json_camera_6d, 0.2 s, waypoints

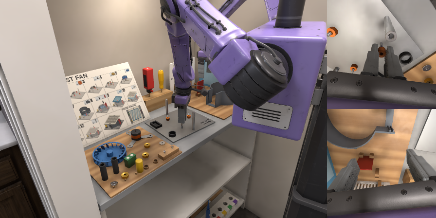R 224 -192 1170, 5 90 44, -55 39 -74, 94. L 83 44 966, 1 90 44, -30 43 -85, 16. Base. Camera 522, -5 -90 -44
{"right": {"position": [0.224, -0.192, 1.170], "rotation": [0.835, 0.207, -0.509, -0.548, 0.390, -0.740], "gripper": 0.094}, "left": {"position": [0.083, 0.044, 0.966], "rotation": [0.953, 0.125, -0.275, -0.302, 0.427, -0.852], "gripper": 0.016}, "base": [0.000, 0.000, 0.000]}

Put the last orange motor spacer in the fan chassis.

{"right": {"position": [0.224, -0.192, 1.170], "rotation": [0.835, 0.208, -0.509, -0.548, 0.390, -0.740], "gripper": 0.094}, "left": {"position": [0.082, 0.050, 0.969], "rotation": [0.951, 0.135, -0.279, -0.310, 0.431, -0.848], "gripper": 0.000}, "base": [0.000, 0.000, 0.000]}
